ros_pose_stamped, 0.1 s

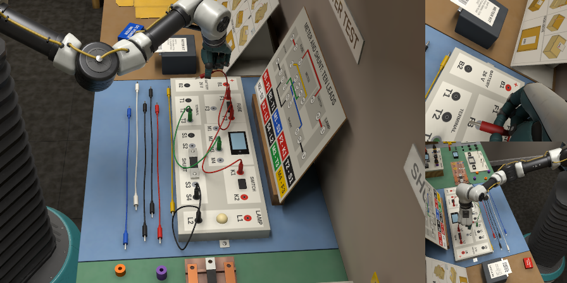R 398 -605 151, -29 -14 -95, 88 34 -33, 0, tips 17 36 105, 19 56 108, 7 45 63, -10 42 56, -22 42 51. Base. Camera -711 -1221 1131, 63 34 -69, 50 -87 3
pose: {position: {x: 0.3984, y: -0.6046, z: 0.1512}, orientation: {x: -0.555, y: -0.815, z: 0.143, w: 0.083}}
gripper: {position: 0.0000}
thumb: {thumb_x: 0.0167, thumb_y: 0.0358, thumb_z: 0.1053}
index: {index_x: 0.0186, index_y: 0.0556, index_z: 0.1076}
middle: {middle_x: 0.0066, middle_y: 0.0451, middle_z: 0.0630}
ring: {ring_x: -0.0104, ring_y: 0.0425, ring_z: 0.0560}
little: {little_x: -0.0218, little_y: 0.0416, little_z: 0.0514}
base: {forward: 0.0000, left: 0.0000, turn_left: 0.000}

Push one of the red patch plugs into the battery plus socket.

pose: {position: {x: 0.4338, y: -0.6112, z: 0.1474}, orientation: {x: -0.609, y: -0.774, z: 0.170, w: 0.030}}
gripper: {position: 0.0006}
thumb: {thumb_x: 0.0195, thumb_y: 0.0529, thumb_z: 0.0958}
index: {index_x: 0.0226, index_y: 0.0390, index_z: 0.0967}
middle: {middle_x: 0.0066, middle_y: 0.0444, middle_z: 0.0627}
ring: {ring_x: -0.0106, ring_y: 0.0427, ring_z: 0.0556}
little: {little_x: -0.0214, little_y: 0.0415, little_z: 0.0514}
base: {forward: 0.0000, left: 0.0001, turn_left: 0.000}
